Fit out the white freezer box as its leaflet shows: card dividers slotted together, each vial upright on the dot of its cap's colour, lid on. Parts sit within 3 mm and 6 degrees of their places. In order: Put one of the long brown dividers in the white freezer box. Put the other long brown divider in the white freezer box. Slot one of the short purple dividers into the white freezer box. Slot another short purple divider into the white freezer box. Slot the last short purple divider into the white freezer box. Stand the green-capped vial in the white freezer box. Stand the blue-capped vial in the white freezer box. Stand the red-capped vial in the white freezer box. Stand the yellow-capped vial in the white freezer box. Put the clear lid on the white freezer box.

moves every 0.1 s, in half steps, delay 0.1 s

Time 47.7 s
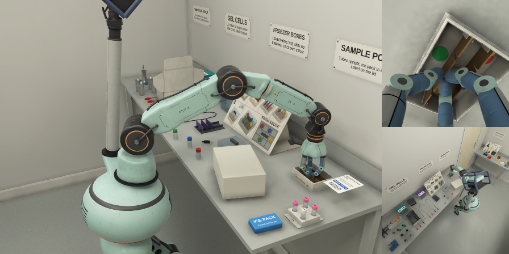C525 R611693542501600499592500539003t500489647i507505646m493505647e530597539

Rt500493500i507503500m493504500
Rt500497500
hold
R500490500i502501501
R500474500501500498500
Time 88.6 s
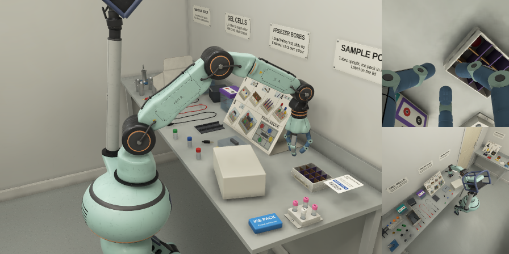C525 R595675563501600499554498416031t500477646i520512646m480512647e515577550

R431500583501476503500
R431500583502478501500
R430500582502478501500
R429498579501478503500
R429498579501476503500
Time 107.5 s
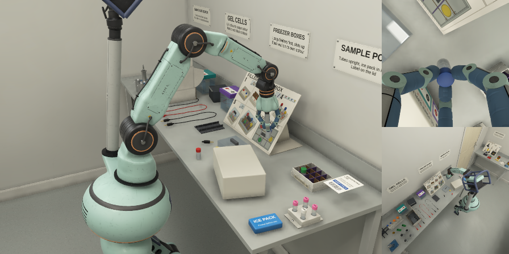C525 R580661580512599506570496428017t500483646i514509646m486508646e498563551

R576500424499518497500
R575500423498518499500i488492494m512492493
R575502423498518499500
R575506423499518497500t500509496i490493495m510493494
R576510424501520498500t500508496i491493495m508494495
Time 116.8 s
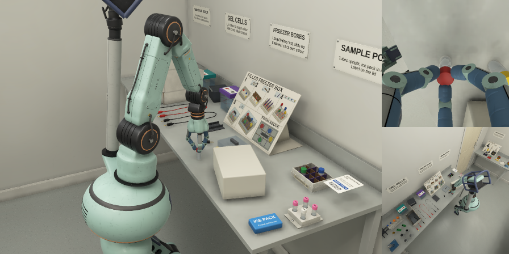C525 R502687593500600500593500463017t500484646i514508646m485508646e474552554

R509446501500506500500
R520434502499510502500m509495495
R543430502499514502500
R566434501500516500500t500509496i489493494m511494494
R588454500500514500500t500510495i488492493m512494494
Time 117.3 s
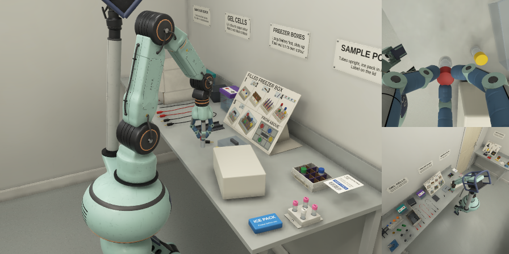C525 R511670593500600500589500454017t500484647i514508647m485508646e468549546

R601474501500514500500i486492492m513493493
R606492501500516500500t500511495
R606498501498516499500t500510495
R605502498498516499500
R604502496499516497500
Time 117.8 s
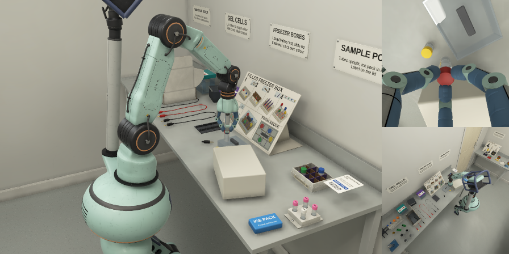C525 R539667593499600500581501441017t500484646i514508646m485508646e481555552

R604502488499516497500
R603500481501514498500
R602500471501516498500
R598502462499516497500t500509496i488492493m511493494
R594502453499516497500t500510495i487491492m513493493
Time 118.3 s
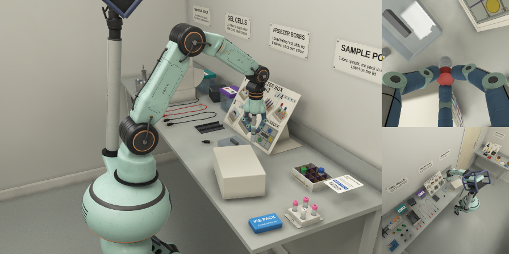C525 R567667586500600500571500430017t500484646i514508646m485508646e498564555

R590500448499516497500
R586500443500514500500t500509496i488492494m512494494
R586502439500514500500t500510495i487492493m513493493
R587502437499516497500
R584502438499516497500
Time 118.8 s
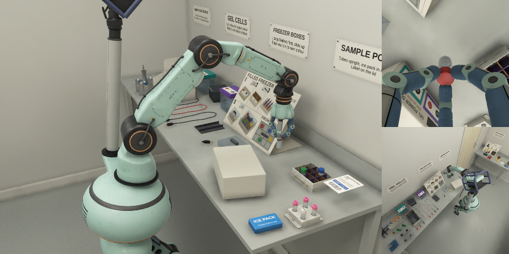C525 R591667571500600500560500420017t500484646i514508646m486508646e512575551

R583508440498514499500
R583518444498514499500t500509497i488493494m510494495
R573528457499514497500t500510496i487492493m512493494
R560534468501512498500t500510495m512492493
R543534478501510498500
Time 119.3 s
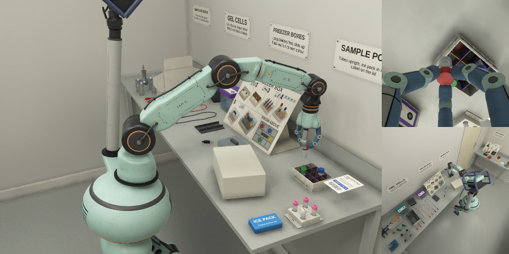C525 R611672557500600500549500413017t500484646i514508646m486508646e527593546

R529530486498508499500
R514518496t500507497i491494495m508495496
hold
hold
hold
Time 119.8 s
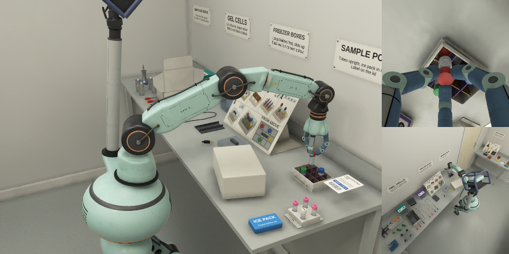C525 R615676555500600499546499411017t500483646i514508646m485508646e531599545

R500512500499500497500
R502524501
R501530503499500497500
R499534502
R500532500
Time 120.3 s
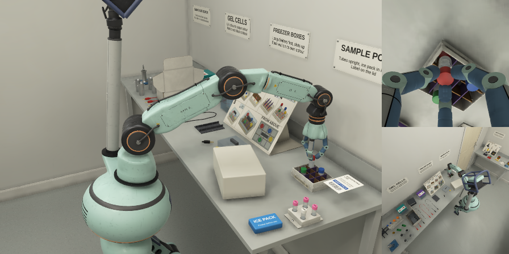C525 R615683556502600499546498411017t500483646i514508646m485508646e531599546

R500528500
R500520500
R500512500
R500506500
hold
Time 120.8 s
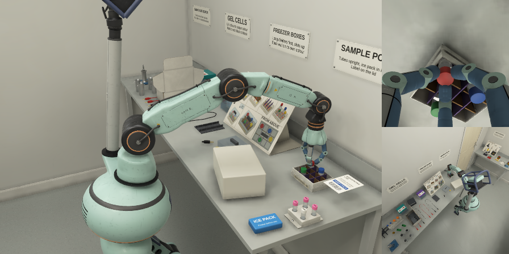C525 R615687556502600499546498411018t500483646i515509647m485509646e532601546

hold
Rt500504498i495497498m504498498
Rt500500499i499500500m501500500
Rt500498500i502501500m498501500
Rt500496500i504502500m497502500
R500502500t500495500i505503500m495503500
Rt500495500
Rt500497500
Rt500499500
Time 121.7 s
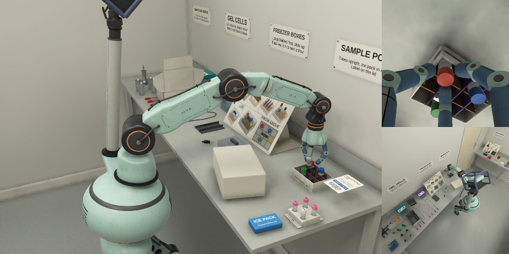C525 R615688556502600499546498411031t500476646i520512647m480511646e532601546

R500490500
R500476500
R500464500501498494500
R498460499502494485500
R493458500503488479500
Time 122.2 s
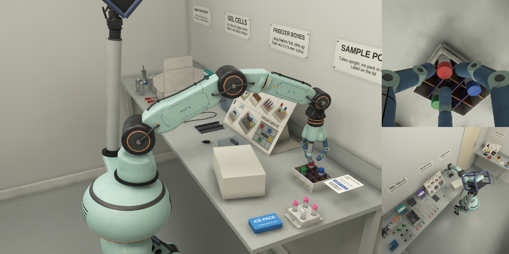C525 R616681556507600499548496412031t500476646i520512647m479512646e528594546

R489454503503484474500
R480446507503480471500
R465442512502476473500
R447446520500474477500
R429458526497470482500
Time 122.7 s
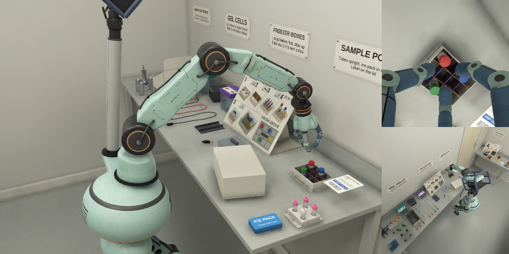C525 R608667559530595505562484423031t500476646i521512647m479512646e511572545

R417472533495468485500
R409488538494468490500
R404496539492466493500
R402500538492466498500
R404500539492466502500
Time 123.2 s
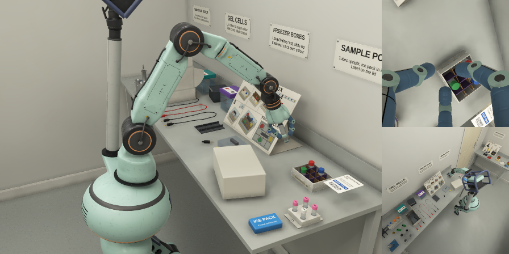C525 R584663569538592510580473447031t500476646i521512647m479512646e490558545

R404500539491466504500
R406500538490466506500
R404500539492464507500
R406500538492466509500
R408500539492466509500
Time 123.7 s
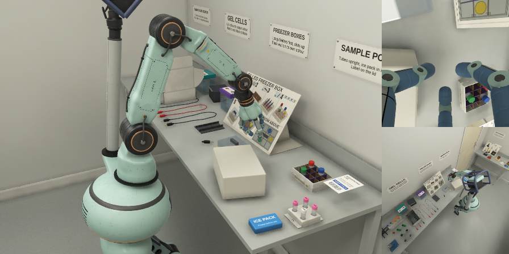C525 R558663579530594513594473478031t500476646i521512647m479512646e476551544

R408504539492466509500
R409510538492466509500
R412522537492466509500
R417538535492466507500
R429550531493466505500
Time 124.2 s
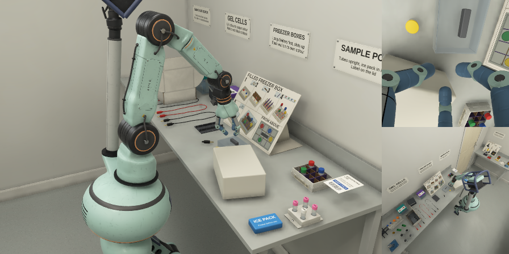C525 R533668589520597513597478511031t500476646i521512647m479512646e469549544

R445556524495470504500
R460552516495476504500
R475540511495484504500
R485528505496490502500
R495512501
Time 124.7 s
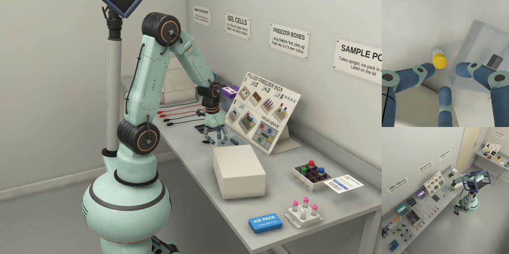C525 R523681594515598512593482531031t500476646i521512647m479512646e474551549

hold
hold
R500512500
R501526498
R501530498
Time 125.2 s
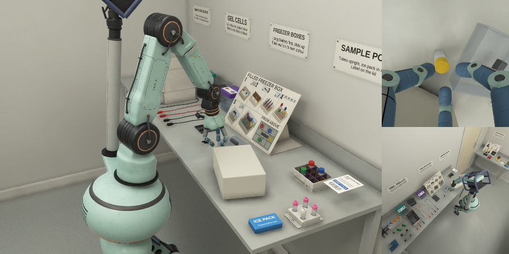C525 R523684593515598512593482531031t500476646i521512647m479512646e476552551

R500528500
R500526500
R500522500
R500512500
hold
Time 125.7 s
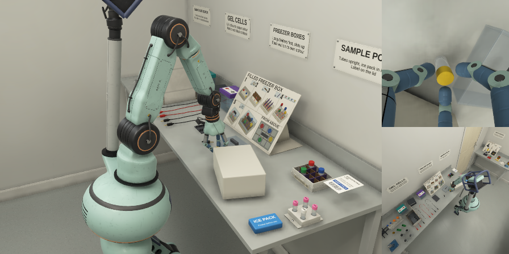C525 R523690594515598512593482531031t500476646i521512647m479512646e480555555

hold
Rt500504500i495497499m504498500
hold
Rt500504500i495497500m504498500
Rt500504500i496498500m504498500
Rt500504500i496498500m504498500
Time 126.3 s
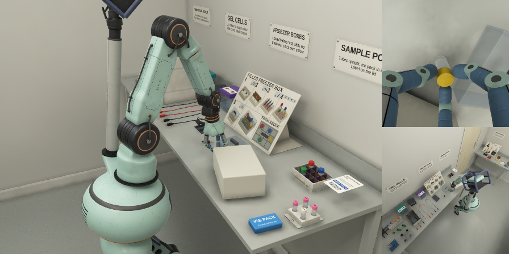C525 R523690594515598512593482531022t500480646i516509647m483510646e480555555

Rt500499500i499500500m504498500
Rt500502499i497498498m503498499
Rt500507497i491495495m507496496
Rt500509497i489494495m509495495
Ri490494495
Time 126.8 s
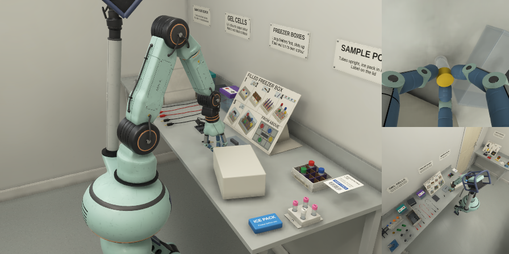C525 R523690594515598512593482531018t500482646i514508646m485508646e480555555

R500498500t500507497
R500482500
R502464501500502500500i491494496
R504446500500506500500
R512430500499510502500
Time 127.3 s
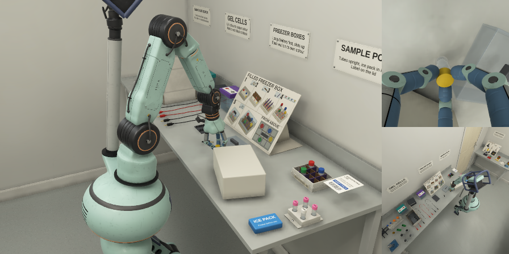C525 R523684594515598512594482530018t500482647i514508646m486508646e475552551

R529420498501512503500
R547416495501514503500
R569430489499514502500t500509496i489493494m510494494
R586450483497514501500t500510495i488492493m512493493
R598474478499516502500t500511495i487492493
